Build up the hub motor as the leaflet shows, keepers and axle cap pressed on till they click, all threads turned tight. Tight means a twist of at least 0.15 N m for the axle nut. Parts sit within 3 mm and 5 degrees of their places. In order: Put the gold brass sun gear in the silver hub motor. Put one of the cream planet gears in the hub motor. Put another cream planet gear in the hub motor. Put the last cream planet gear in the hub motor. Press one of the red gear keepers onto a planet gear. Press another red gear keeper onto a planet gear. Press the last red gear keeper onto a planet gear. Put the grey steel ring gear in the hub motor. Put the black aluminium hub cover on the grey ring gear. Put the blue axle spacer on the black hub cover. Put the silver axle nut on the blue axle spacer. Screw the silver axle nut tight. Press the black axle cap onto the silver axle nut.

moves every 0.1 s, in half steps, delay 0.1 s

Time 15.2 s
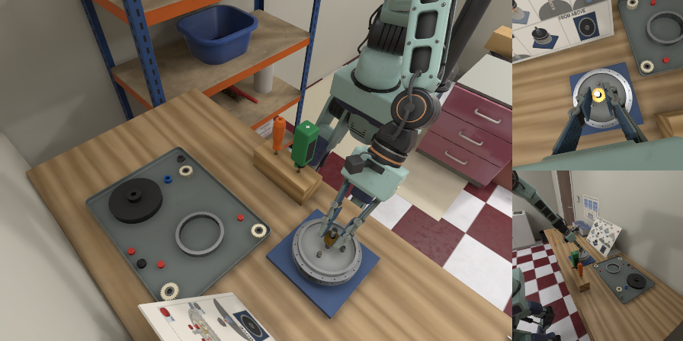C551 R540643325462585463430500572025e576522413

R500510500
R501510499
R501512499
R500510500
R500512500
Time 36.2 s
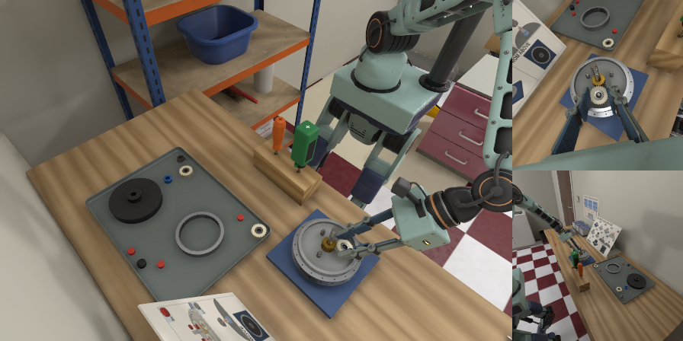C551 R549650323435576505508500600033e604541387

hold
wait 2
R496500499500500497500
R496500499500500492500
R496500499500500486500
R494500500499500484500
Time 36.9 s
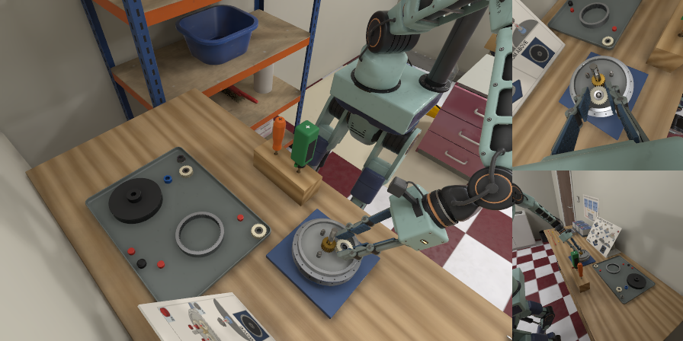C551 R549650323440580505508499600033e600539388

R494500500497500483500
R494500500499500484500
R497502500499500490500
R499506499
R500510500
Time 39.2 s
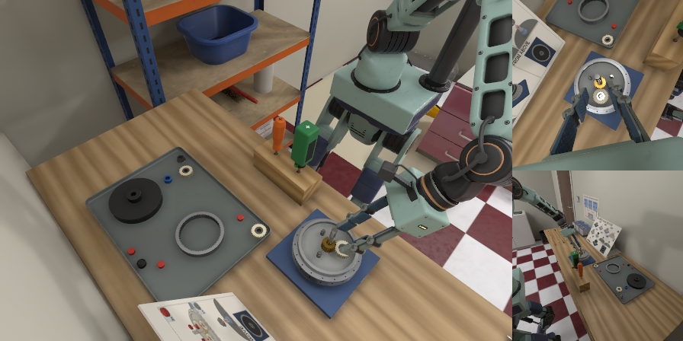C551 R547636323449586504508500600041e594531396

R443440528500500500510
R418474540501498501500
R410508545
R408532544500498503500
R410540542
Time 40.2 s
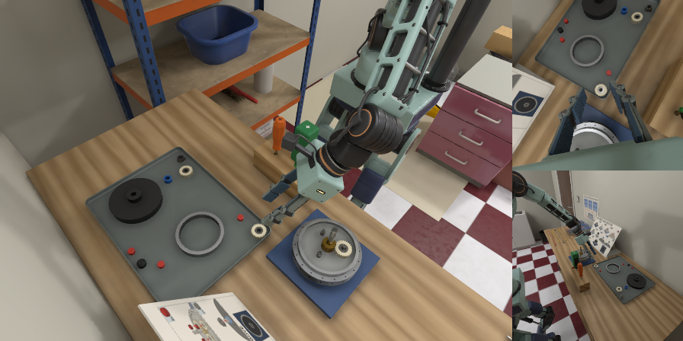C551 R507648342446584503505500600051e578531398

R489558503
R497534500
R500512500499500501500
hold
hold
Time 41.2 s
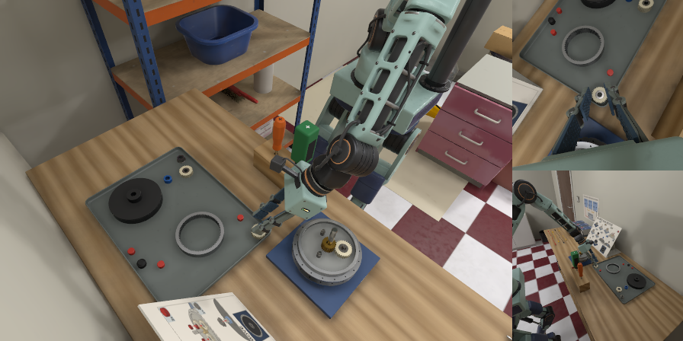C551 R503661342445584503505500600016e577538390

R493526499
R499522499
R501512499
R500504500
R494504503
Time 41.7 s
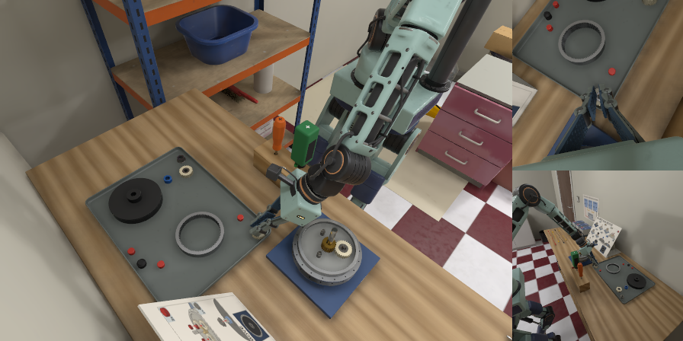C551 R502665342445584503505500600008e577541388

R486504506
R480504506
R482504504
R482504504
R480504506
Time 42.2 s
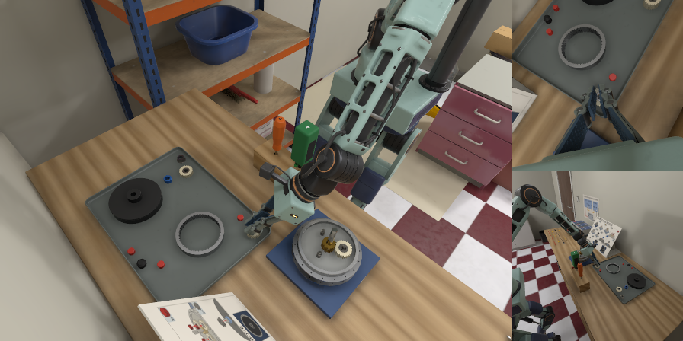C551 R498665343445584503505500600009e574542388

R480504506
R484502504
R490496501
R496486501
R499476499
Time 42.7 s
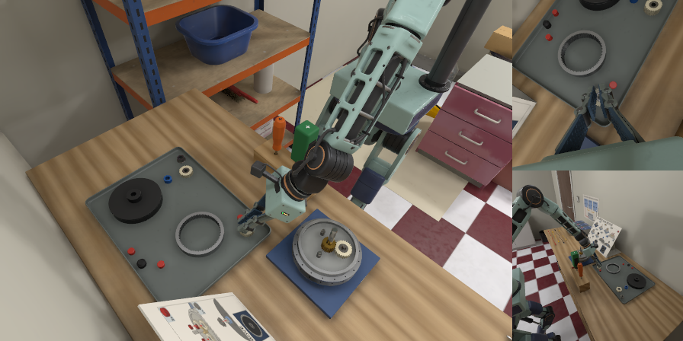C551 R494664344445584503505500600009e572541389

R503474500500500500540
R508476500500500503540
R516480499500500506540
R520484497501500507532
R518486499501502507500
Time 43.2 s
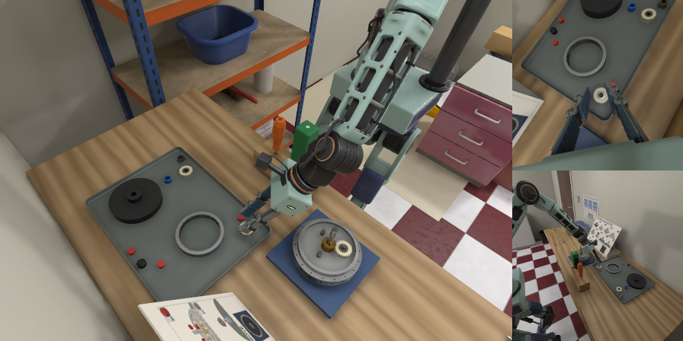C551 R498658343443582503505500600047e576538391

R511490500
hold
hold
hold
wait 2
R492514500500508506500
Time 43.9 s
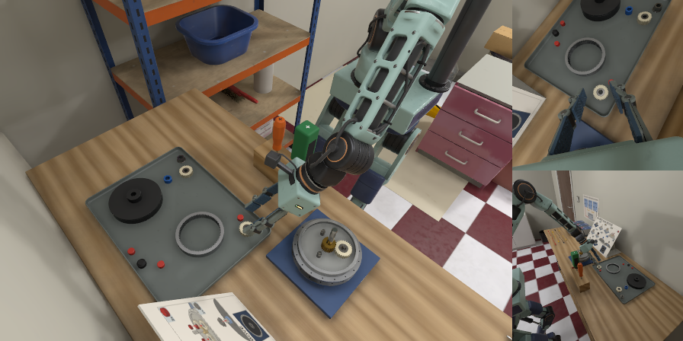C551 R499656343441581503506500600052e578537391

R484530501500516511500
R487538501501514510500
R492538503501510507500
R496530501
R500522500
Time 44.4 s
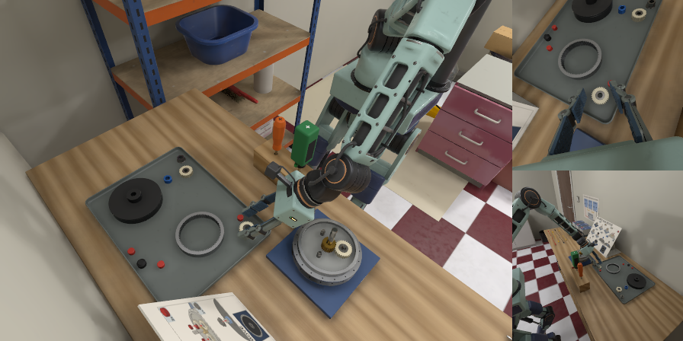C551 R496665344437577510516500599052e580547382

R500510500
hold
hold
R500500500500500500460
R500500500500500500460
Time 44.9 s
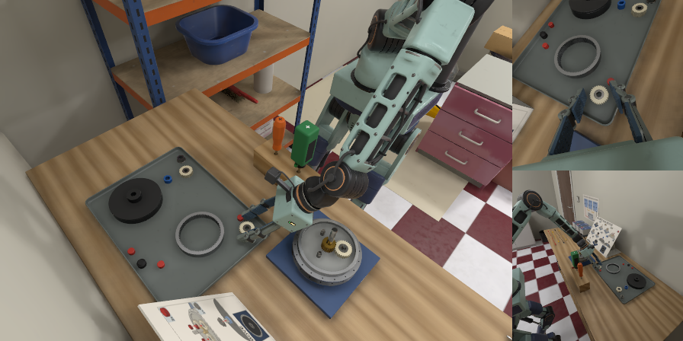C551 R496667344437577510516500599050e580548382

R500500500500500500460
R500500500500500500460
hold
hold
hold
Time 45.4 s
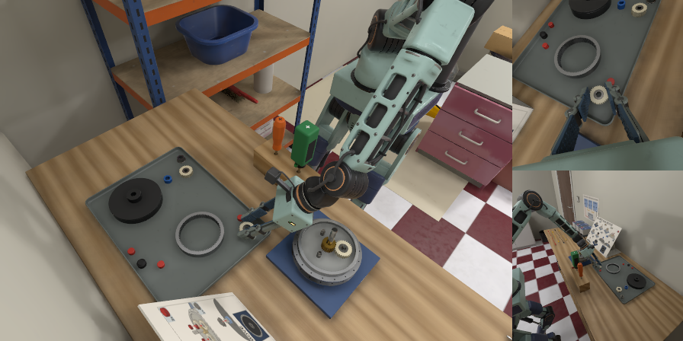C551 R496667344437577510516500599034e580548382

hold
R500470500
R500436500500496500500
R501410501500486500500
R504402499500474500500
R514402489500466500500
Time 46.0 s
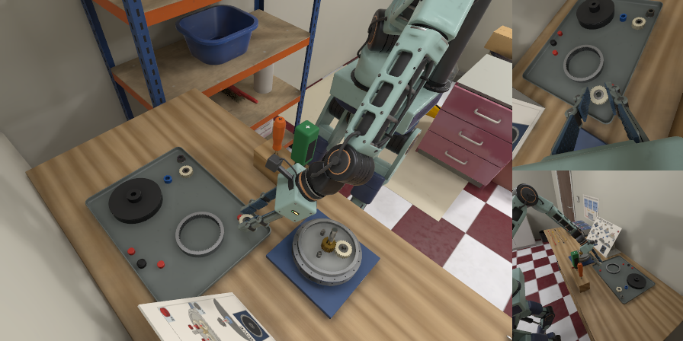C551 R496652344436576505508500600034e582535393

R528412483501464499500
R547428470500464500500
R562446463500464500500
R572460456500462500500
R575468453500462500500e524478535
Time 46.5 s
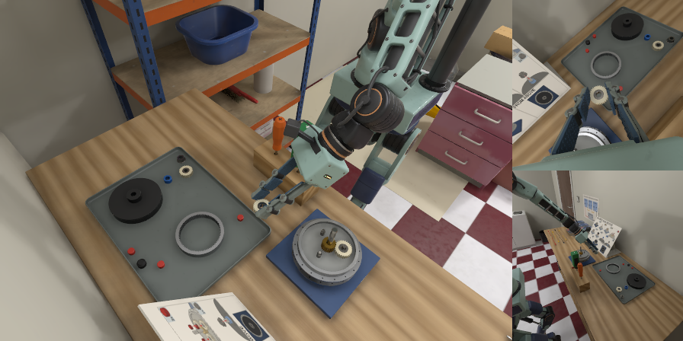C551 R508631336438576483473500596034e586522410

R581472450500464500500
R586480450501464499500
R583504450500470500500
R574534455500476500500
R548566469500486500500
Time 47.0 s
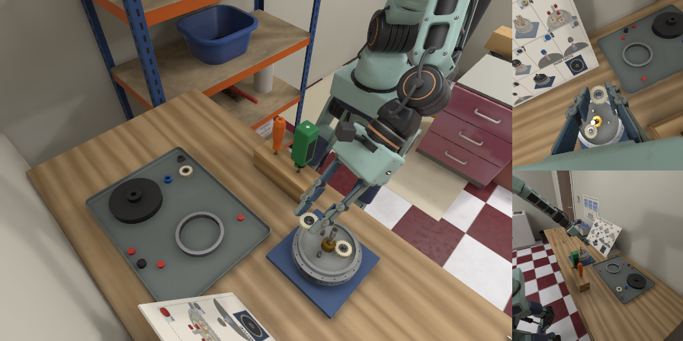C551 R531628323446576464445500583034e592520412

R520580486
R503566497
R500546500
R499522501
hold
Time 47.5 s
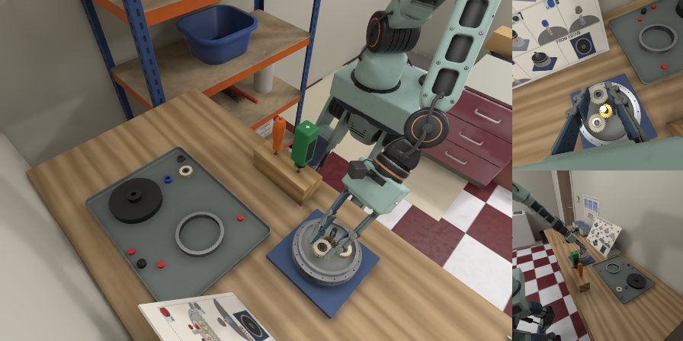C551 R535645320448577462441500581034e597527401

hold
hold
hold
R499502501
R500504503
R500508503
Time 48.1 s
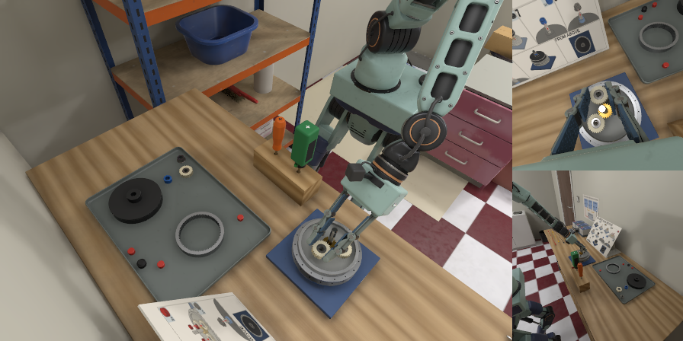C551 R535645320448576462441500581034e597527401

R500510500e513506490
R500512500
R500512500
R499510501
R501510501
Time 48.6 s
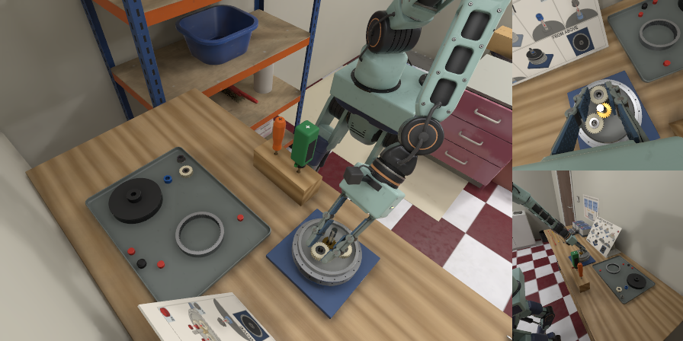C551 R535648320448576462441500581034e599529399

R503512500
R503516500
R500500500
hold
hold
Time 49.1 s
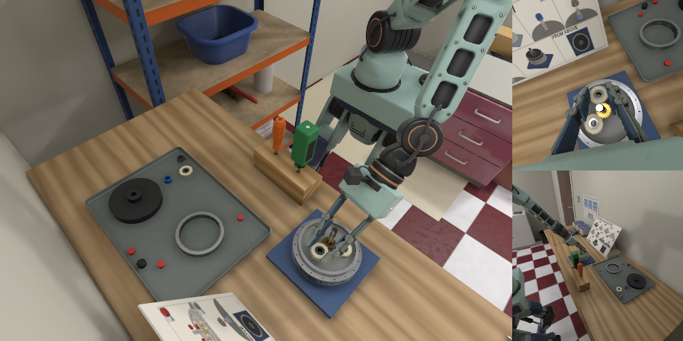C551 R535648320448576462441500581034e599529399

hold
hold
hold
R503500500
R503500497
R503502497
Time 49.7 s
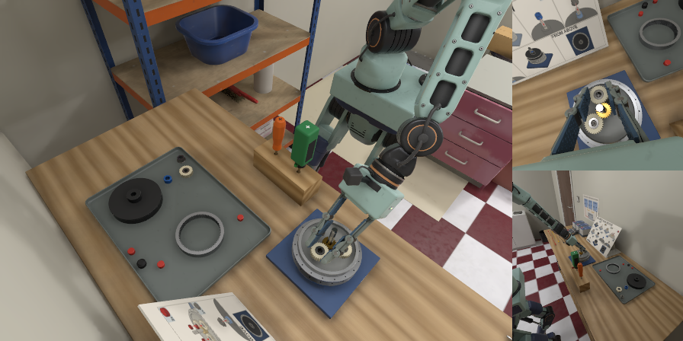C551 R535648320448576462441500581034e599529399

R500508500
R500510500
R500510500
R500510500
R500510500
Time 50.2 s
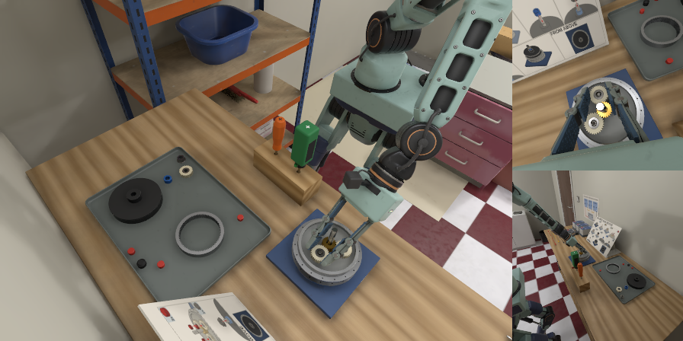C551 R535651320448577462441500581034e601530397

R500510500
hold
hold
R500500500
hold
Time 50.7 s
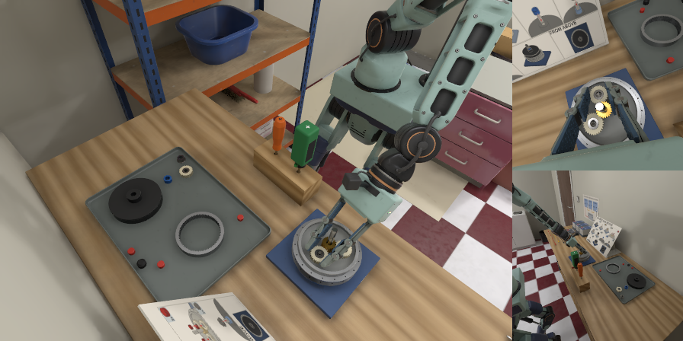C551 R535651320448576462441500581034e601531396

hold
hold
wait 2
R500500500500500500510
R500500500500500500508
hold
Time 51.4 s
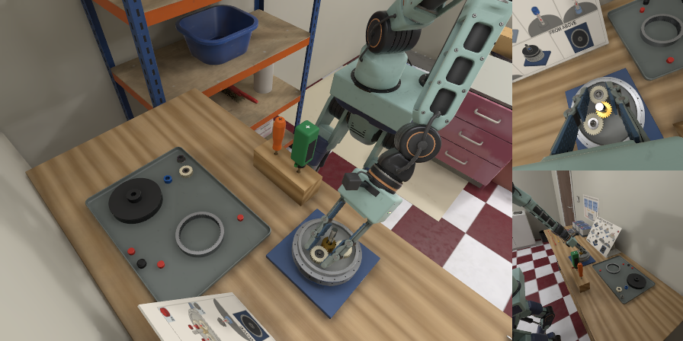C551 R535651320448576462441500581042e601531396

hold
R501484501
R501456501
R499428501
R497408500
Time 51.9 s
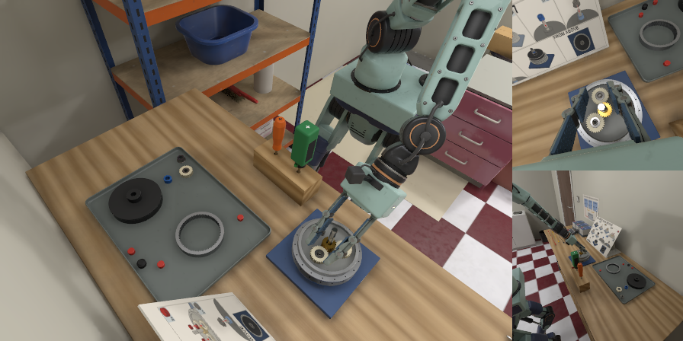C551 R535642320448576462441500581042e596525403

R480410506501502499500
R449424517501508499500
R422456527501514499510
R410488531501518499500
R402510535499520499500
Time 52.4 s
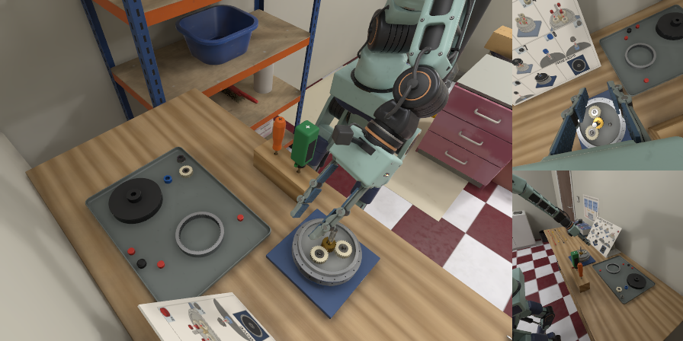C551 R520626326445577468449500586052e587519413

R400520538499522499500
R404520540501522499500
R407520542501524499500
R408522552500526500500
R412522559500526500500
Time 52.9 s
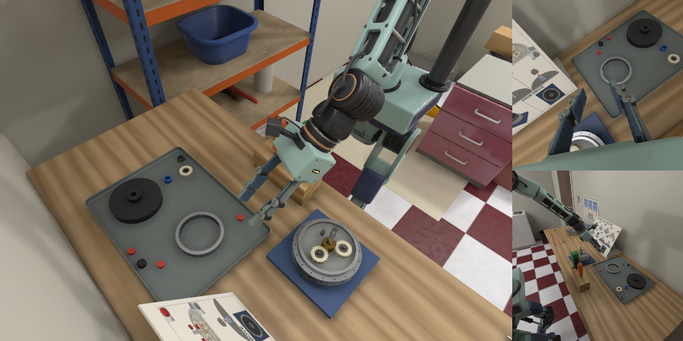C551 R493632338441578481470500595052e577524408

R421522565501524499500
R425522572501526499500
R431522578500526500500
R439522583499524499500e477510497
R445520586500524497500
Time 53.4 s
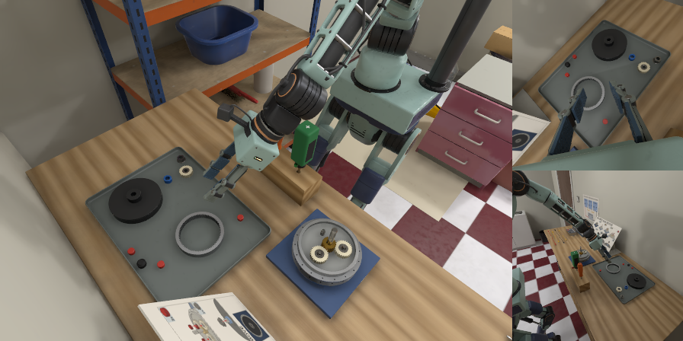C551 R473638359439579495493500600052e568527407

R448520592501524499500
R451524589501522499500
R451530592501522499500
R453538581499520499500
R459550566499518499500
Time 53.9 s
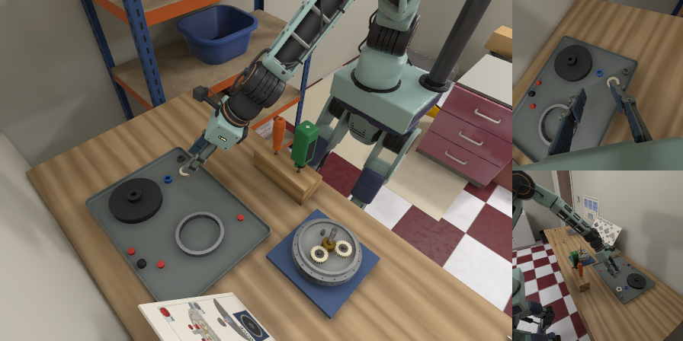C551 R459646383442581508514500599052e559531407

R469552545500514500500
R480546523
R493530507500502500500
R499514501
hold
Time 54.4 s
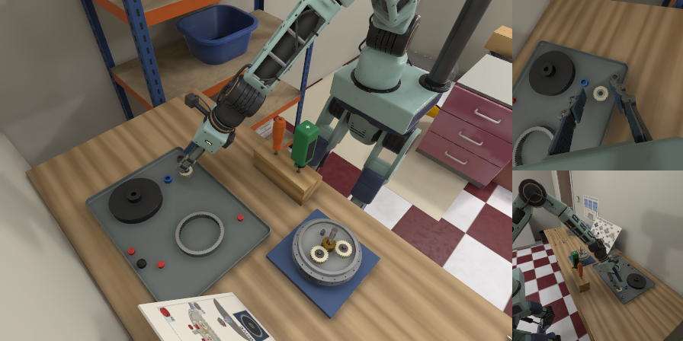C551 R455657390443581512521500598052e553537403

hold
hold
R493514501
R487528504
R489536506
R494534503
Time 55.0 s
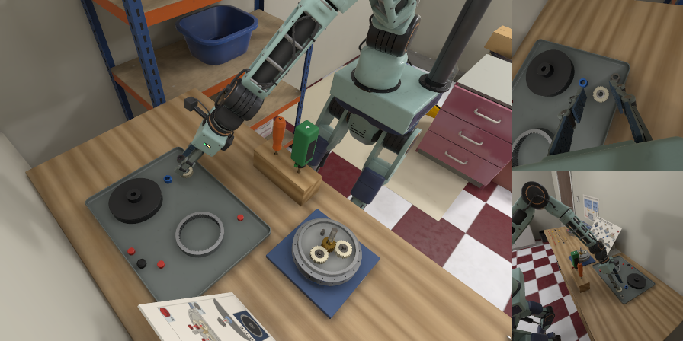C551 R453661390443581512521500598052e551541401

R497528500
R500520500
R500510500
hold
hold
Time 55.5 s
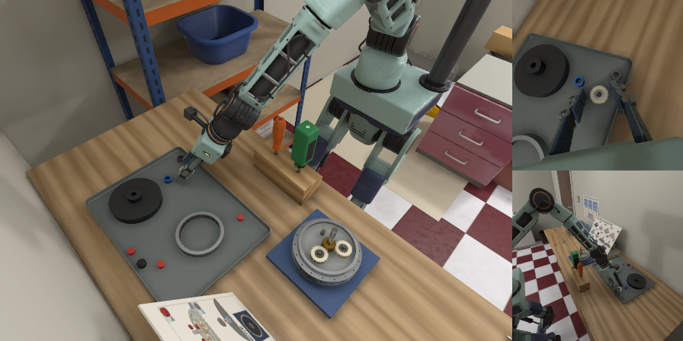C551 R452666390443581512521500598052e550544398

R501500501501500501460
R501500501501500501460
R500500500500500500460
R500500500500502500460
R500500500500502500466
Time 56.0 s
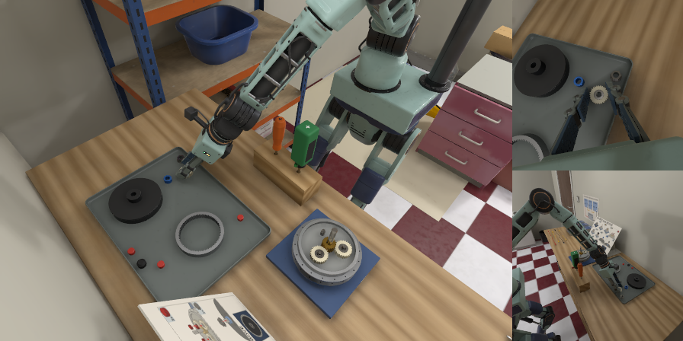C551 R452666391442581512521500598034e551545398

hold
hold
hold
R501472499
R504442496
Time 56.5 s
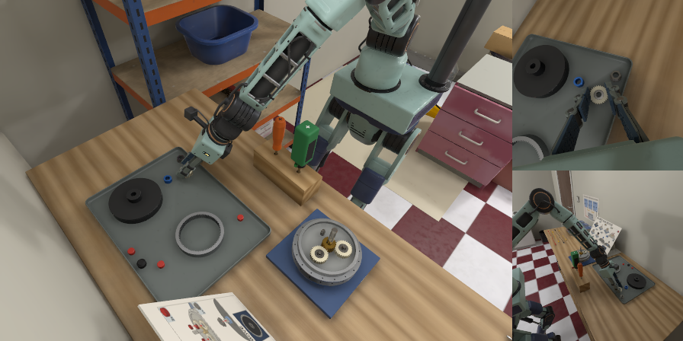C551 R452666391442581513522500598033e551543399

R524426484499506499500
R542426472500516500500
R561436459501522499500e554470497
R575452450501522499500e554482486
R581466448503524500500
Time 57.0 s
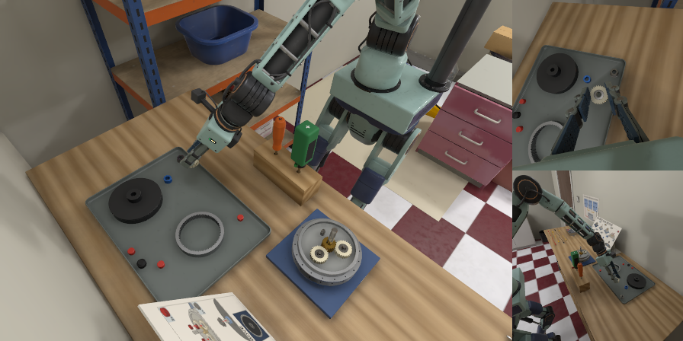C551 R463647383444581519533500594033e563533402

R581472445501526501500
R583474442500528500500
R585474443501528499500
R585474443501530499500
R586474442501530499500
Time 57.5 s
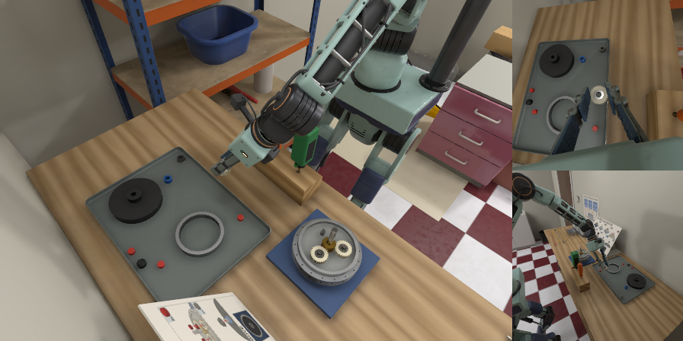C551 R486639368451581532555500583033e573533397

R583474445501528499500
R583474445500528500500
R585474443500528500500
R585472443501528499500
R581474445501526499500
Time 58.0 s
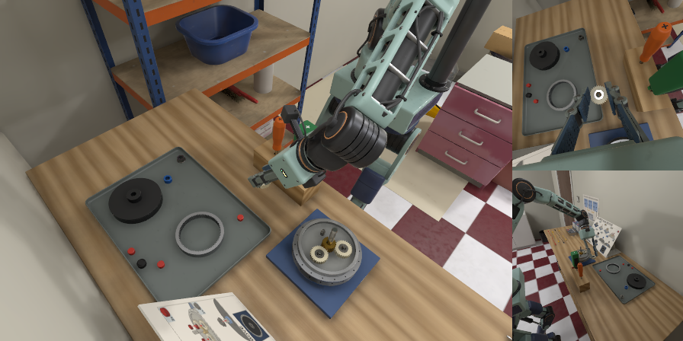C551 R509631353461581544575500566033e580538389

R582476443500526500500
R583478442501524501500
R581486445503520500500e520548460
R575516448501516499500e518554459
R561548456500512500500
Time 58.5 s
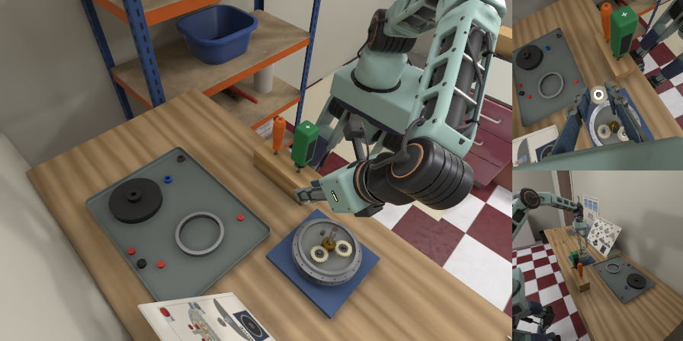C551 R532626337471581552588500548033e585550380

R535570473500508500500
R511576492
R500564500
R497544500
R499520499
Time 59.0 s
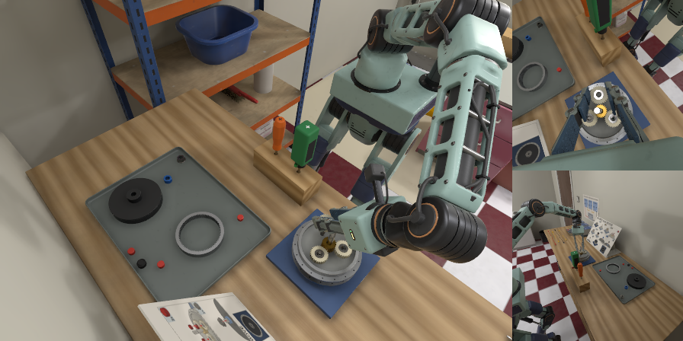C551 R538643333474581553590500544033e585559374

hold
hold
hold
R501500501
R500502503
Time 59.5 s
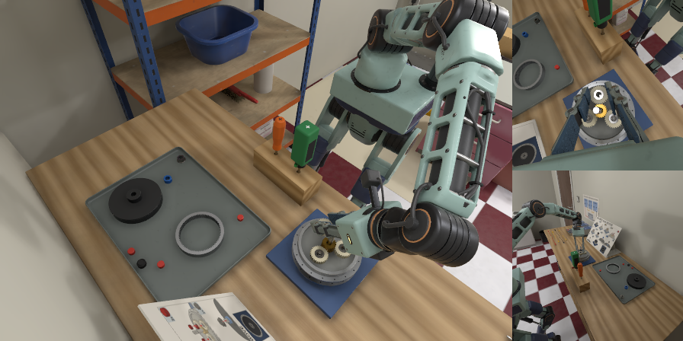C551 R538645333474581553590500544033e585559374

R500506503
R500508500
R500510500
R500512500
R500512500
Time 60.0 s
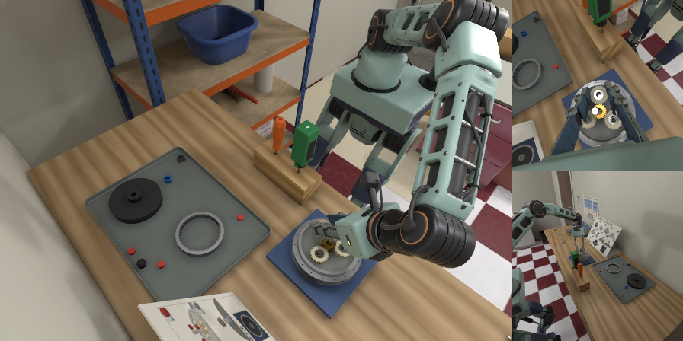C551 R538647333474581553590500544033e585560374

R500512500
R500510500
R500500500
hold
hold
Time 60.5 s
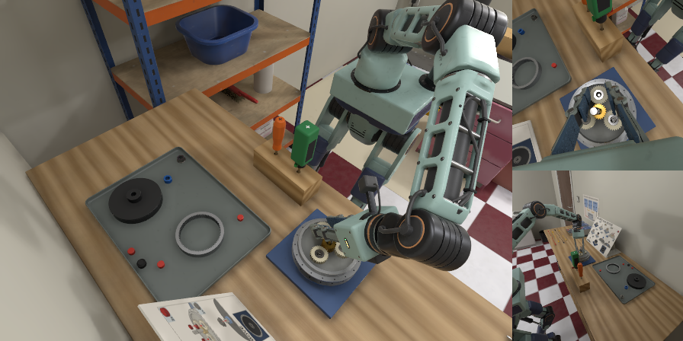C551 R538649333474581553590500544033e585560373

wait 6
R501502499
R501508499
R500510500
R500512500
R500512500
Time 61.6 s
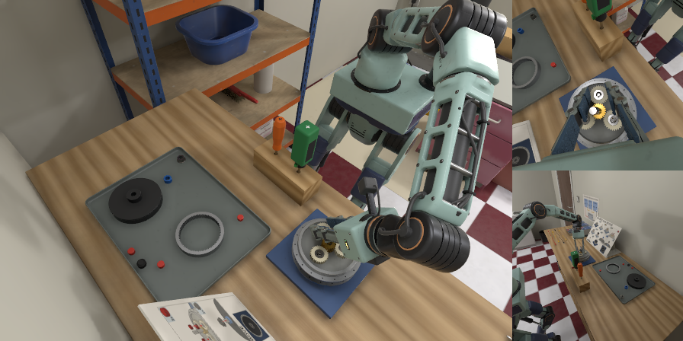C551 R538651333474581553590500544033e585562373

R500510500
R500508500
hold
R500500500
hold
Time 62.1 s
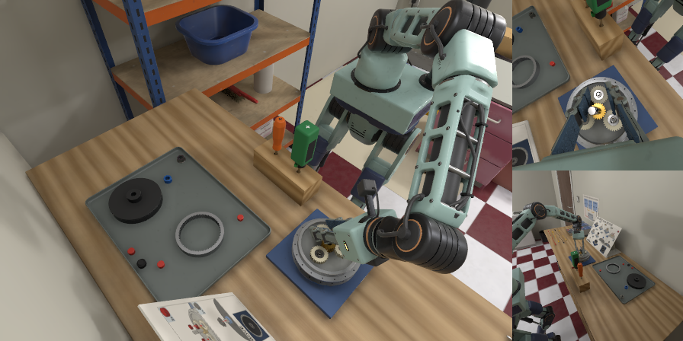C551 R538651333474581553590500544033e585562373

hold
hold
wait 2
R500500500500500500510
R500500500500500500509
hold
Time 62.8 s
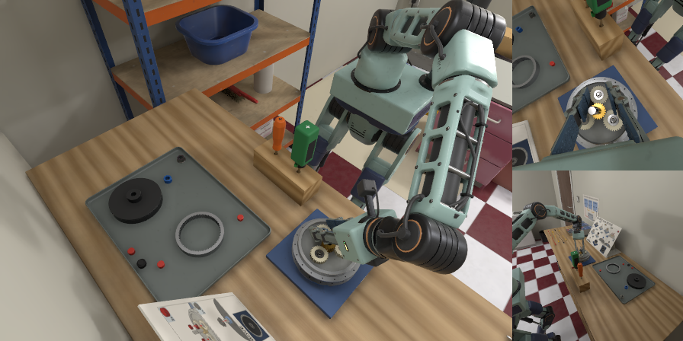C551 R538651333474581553590500544043e585562373

hold
hold
R500480500
R500452500
R499424501
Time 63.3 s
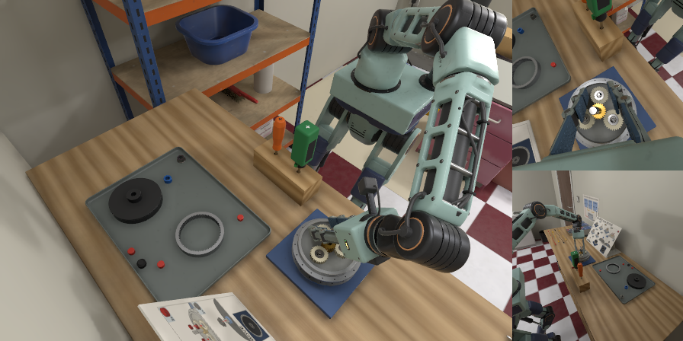C551 R538646333474581553590500544042e585560374

R496408501
R475412511500492500500
R448434524500482500484
R432468534500472500500
R431500533500466500500
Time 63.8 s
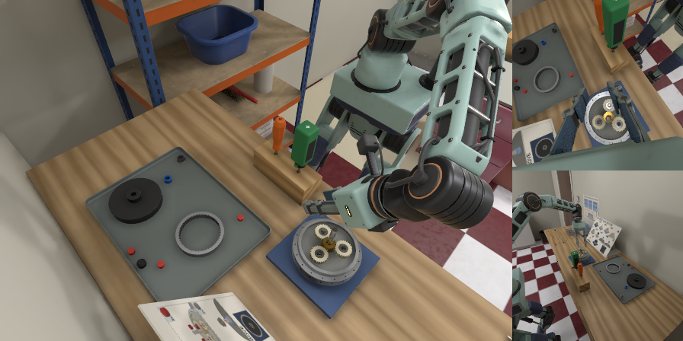C551 R529628337468581549584500555035e584547382

R434518530501464501500
R435524528501464501500
R439526527500464500500
R442526527500464500500
R443528525500464500500
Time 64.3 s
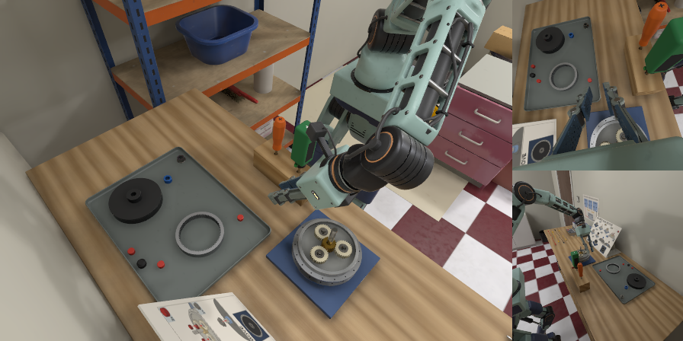C551 R511634345453581536561500580026e581538390

R442532524499462501500
R445538524497464500500e494482520
R446544523499464499500
R458556517500464500500
R469570511499466501500
